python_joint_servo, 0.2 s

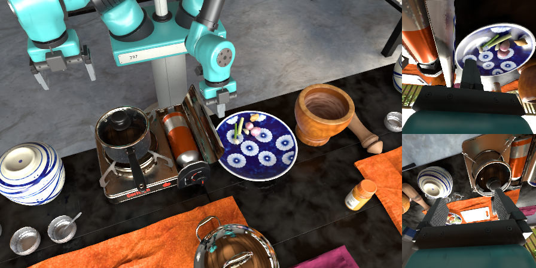R joints -6 22 91 -21 70 14, 605 -323 350, 0 0 -100, 0 100 0, 94. L joints -22 43 112 -55 31 73, 632 44 133, 25 2 -97, -7 100 0, 0. Camera 1203 -175 851, -57 16 -81, 28 96 -1
right.servo_j([-0.113, 0.389, 1.594, -0.371, 1.222, 0.252])
right.gripper.move(0.094)
left.servo_j([-0.390, 0.743, 1.959, -0.957, 0.536, 1.273])
left.gripper.move(0.000)

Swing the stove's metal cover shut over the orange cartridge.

left.servo_j([-0.386, 0.771, 1.966, -1.010, 0.515, 1.329])
